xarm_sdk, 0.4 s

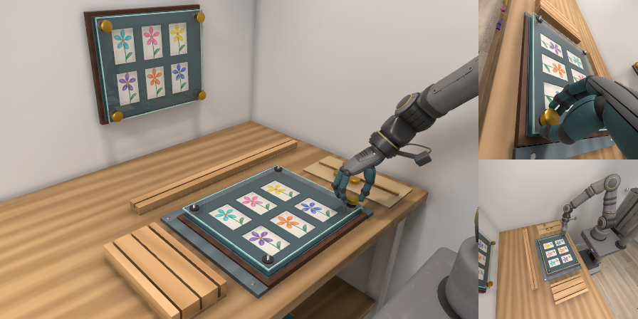R 366 -97 56, 1 0 -100, 60 80 1, 24, tips 13 19 105, 20 56 105, 5 56 105. Base. Camera 12 585 511, 64 -62 -45, -68 -73 2
arm.set_servo_cartesian([366.4, -96.5, 55.7, 179.6, 0.5, 142.9])
arm.set_gripper_position(253)
arm.move_thumb(12.9, 19.1, 104.8)
arm.move_index(20.1, 55.7, 105.0)
arm.move_middle(5.2, 55.6, 105.1)
base.move(0.0, 0.0, 0.0)

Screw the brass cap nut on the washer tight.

arm.set_servo_cartesian([366.2, -97.5, 53.5, 180.4, 0.0, 196.3])
arm.set_gripper_position(295)
arm.move_thumb(12.9, 18.1, 103.7)
arm.move_index(20.4, 58.0, 105.0)
arm.move_middle(5.0, 58.0, 105.1)
base.move(0.0, -0.1, 0.0)
